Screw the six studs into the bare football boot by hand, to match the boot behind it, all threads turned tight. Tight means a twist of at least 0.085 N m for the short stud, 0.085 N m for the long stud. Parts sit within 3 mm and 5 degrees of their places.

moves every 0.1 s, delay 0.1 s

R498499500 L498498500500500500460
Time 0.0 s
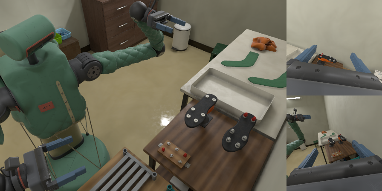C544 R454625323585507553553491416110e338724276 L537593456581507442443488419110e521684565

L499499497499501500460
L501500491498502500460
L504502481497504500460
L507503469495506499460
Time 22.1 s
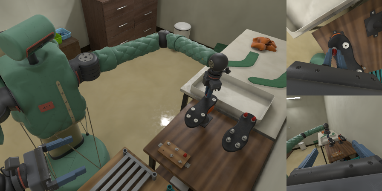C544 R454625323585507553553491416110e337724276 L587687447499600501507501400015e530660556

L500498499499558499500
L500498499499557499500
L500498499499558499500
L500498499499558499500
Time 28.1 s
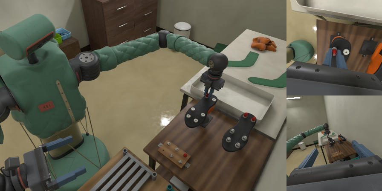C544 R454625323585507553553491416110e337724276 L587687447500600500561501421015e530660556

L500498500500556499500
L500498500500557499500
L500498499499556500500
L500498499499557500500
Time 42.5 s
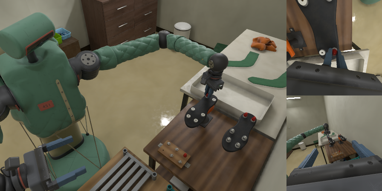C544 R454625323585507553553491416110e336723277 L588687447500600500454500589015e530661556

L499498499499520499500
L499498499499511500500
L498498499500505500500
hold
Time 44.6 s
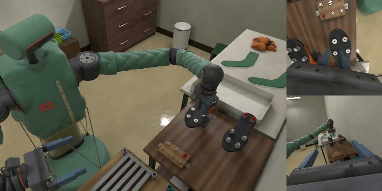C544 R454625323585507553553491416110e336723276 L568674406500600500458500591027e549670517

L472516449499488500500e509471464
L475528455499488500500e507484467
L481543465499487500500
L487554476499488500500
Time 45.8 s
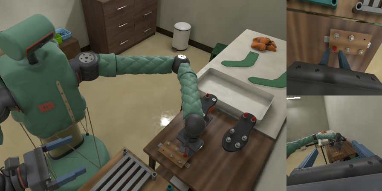C544 R454625323585507553553491416110e337723276 L552714375500600500430500572027e553672501

hold
L498499500
Le501497495
hold
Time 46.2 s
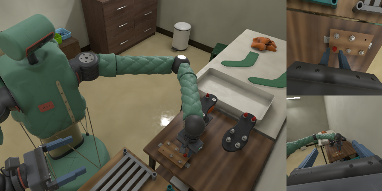C544 R454625323585507553553491416110e337723276 L552715375500600500430500572027e553673501

hold
hold
hold
L499504500
L499510501
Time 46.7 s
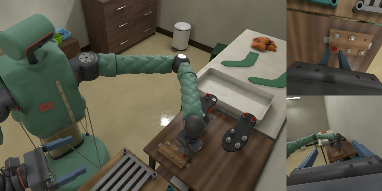C544 R454625323585507553553491416110e337723276 L552715375500600500430500572027e553671501

L499512501
L499509501
L499505500
L499502500
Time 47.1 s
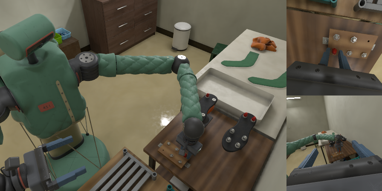C544 R454625323585507553553491416110e337723276 L552719375500600500430500572027e552673501

L499500500
hold
L499498500500500500479
hold
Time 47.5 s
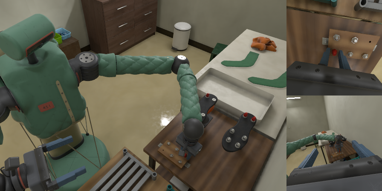C544 R454625323585507553553491416110e337723276 L552721375500600500430500572027e552673501

hold
hold
hold
hold
L499493500
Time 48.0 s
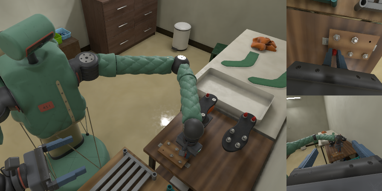C544 R454625323585507553553491416110e337723276 L552721375500600500430500572015e552673501

L499486500
L499474500
L499462500500498500500
L498450501500488500500
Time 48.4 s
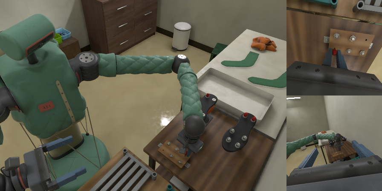C544 R454625323585507553553491416110e337723276 L552714375500600500430500572015e553672501

L499443502500475500500
L501444504500460500500
Re502503502 L505449508501449500500e501483495
L508457514501446500500e501483501
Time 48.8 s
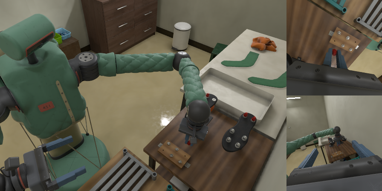C544 R454625323585507553553491416110e337723276 L553694376500600499410500544015e553666500

L512461519500444500500
L515468525500444500500
L519474530500444500500
L522481534500443500500
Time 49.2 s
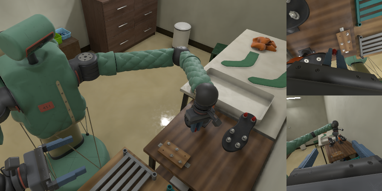C544 R454625323585507553553491416110e337723276 L559678385500600500409500458015e552659504

L523488535500444500500e494496526
L523493537500444500500e493495526
L523497537500445500500
L524499537500444500500
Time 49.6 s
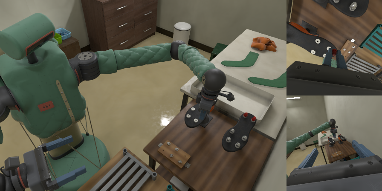C544 R454625323585507553553491416110e336723276 L567674398500600500458500409015e549657517

L525498537501443500500
L524498537501444500500
L524498538500443500500
L524499538500443499500
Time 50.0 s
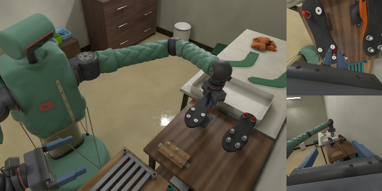C544 R454625323585507553553491416110e336723276 L579674415500600500546500411015e545658529

L524500537500445500500
L524502537500449500500e490498519
L524504537500455500500
L520505532501469500500
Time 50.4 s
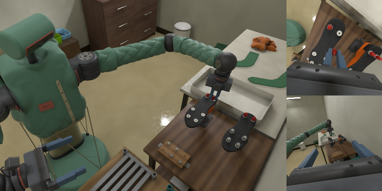C544 R454625323585507553553491416110e336723276 L589675431500600500595500468015e540658540

L514506523501484500500
L508506513500494499500
L503505506500498499500
L500504502
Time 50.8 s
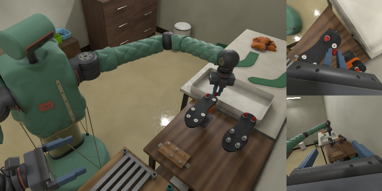C544 R454625323585507553553491416110e336723276 L595678440500600500599500490015e537658546

hold
L498500500
hold
hold
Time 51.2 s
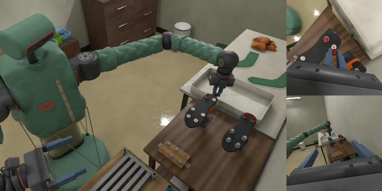C544 R454625323585507553553491416110e336723276 L595680440500600500600500490015e536658547

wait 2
L499504500
L498509501
L498512501
L498510500
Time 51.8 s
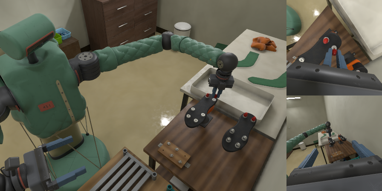C544 R454625323585507553553491416110e336723276 L595683440500600500600500490015e536659547

L498508500
L499505500
L499502500
L499502500
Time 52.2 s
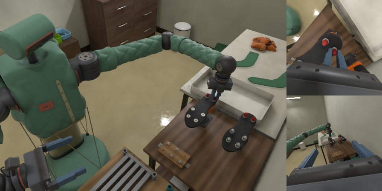C544 R454625323585507553553491416110e336723276 L595686440500600500600500490015e535659548

L499502500500505500500
L499502500500512500500
L499502500500524500500
L499502500500535500500
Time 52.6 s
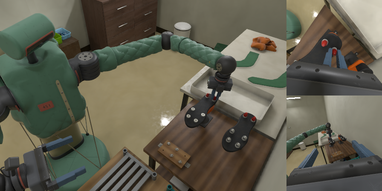C544 R454625323585507553553491416110e336723276 L595686440500600500598500479015e535659548

L499502500500546500500
L499502500500553500500
L499502500500557500500
L499502500500557500500e501500496
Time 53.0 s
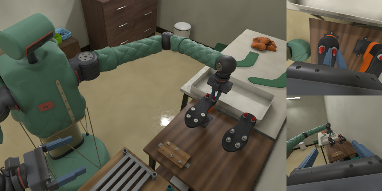C544 R454625323585507553553491416110e337723276 L595686440500600500564500423015e535660548

L499502500500557500500
L499502500500557499500
L499502500500557499500
L499502500500557500500
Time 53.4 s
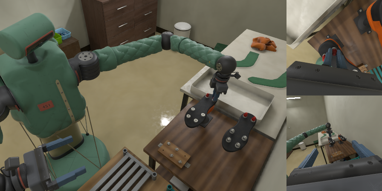C544 R454625323585507553553491416110e336723277 L595686440500600500488500401015e535660548

L499502500500558500500
Re502502500 L499501500500557500500e502499496
L499501500500556499500
L499501500500558499500
